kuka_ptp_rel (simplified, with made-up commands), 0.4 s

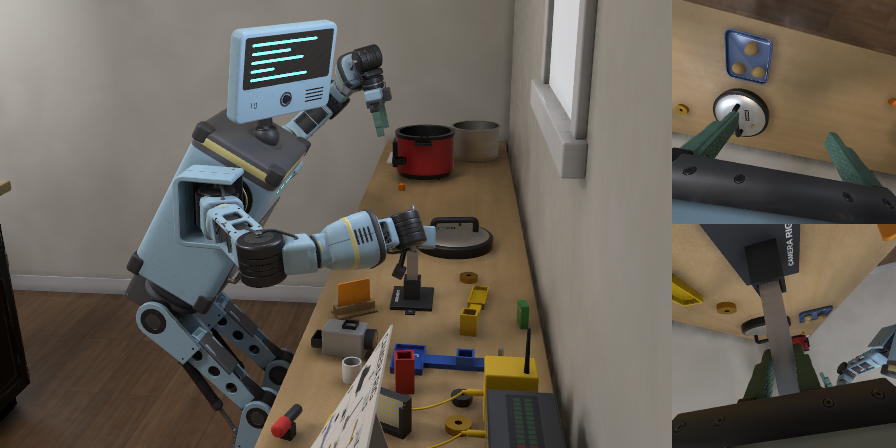R joints 118 61 -83 93 145 -66 -71, 535 -214 151, -1 88 -48, -100 -1 0, 24. L joints 160 63 -84 113 -65 111 -124, 403 318 309, 21 -1 -98, -1 100 -1, 110. Torso joints 346. Base. Camera 669 -1886 792, -17 93 -33, 98 17 -3

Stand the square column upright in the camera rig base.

R: PTP_REL {A1 -2.06, A2 0.04, A3 0.06, A4 0.03, A5 -0.38, A6 0.87, A7 -1.60}
R: GRIP(13.6)
